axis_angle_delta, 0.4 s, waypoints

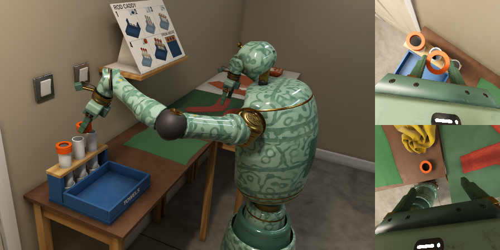R 358 -338 175, 19 1 -98, 1 -100 -1, 110. L 618 458 260, 46 17 -87, 35 -94 0, 51. Base. Camera -163 1321 805, 37 -83 -42, -90 -43 7

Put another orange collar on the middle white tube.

right position: 0.0 0.0 0.0
left position: 1.8 1.6 -0.9; rotation: 0.11 -0.35 0.93 2.8; gripper: 4.1
base: 0.0 0.0 0.0
